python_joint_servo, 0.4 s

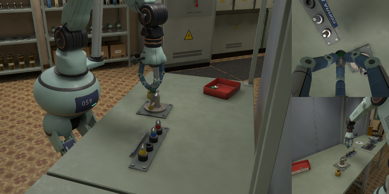R joints 6 19 97 1 55 -148, 483 -50 172, 1 -1 -100, -79 61 -1, 14, tips 0 -14 146, 13 8 146, -13 8 146. Torso joints 251. Base. Camera 1040 -801 546, -56 72 -41, 79 62 0
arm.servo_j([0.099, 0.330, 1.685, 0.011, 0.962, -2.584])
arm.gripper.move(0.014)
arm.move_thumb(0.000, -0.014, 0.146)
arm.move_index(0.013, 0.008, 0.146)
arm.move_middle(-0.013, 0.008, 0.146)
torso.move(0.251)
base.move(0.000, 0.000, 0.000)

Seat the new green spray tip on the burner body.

arm.servo_j([-0.082, 0.211, 1.884, -0.016, 0.889, -2.408])
arm.gripper.move(0.000)
arm.move_thumb(0.000, -0.003, 0.140)
arm.move_index(-0.001, -0.001, 0.137)
arm.move_middle(0.001, -0.001, 0.137)
